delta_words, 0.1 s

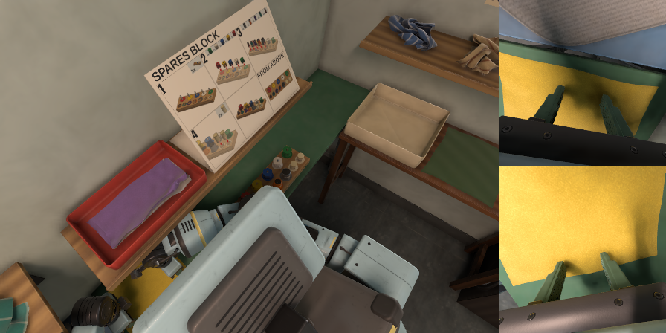R -320 946 202, -2 100 1, -75 -2 66, 55. L -443 943 55, -2 100 3, -76 -3 65, 57. Base. Camera 969, -5 84 54, 100 6 0

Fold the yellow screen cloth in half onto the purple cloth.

R down 5 away 1 tipnear 1 tipright 1 L left 1 down 5 tipnear 1 tipright 1 B500500500
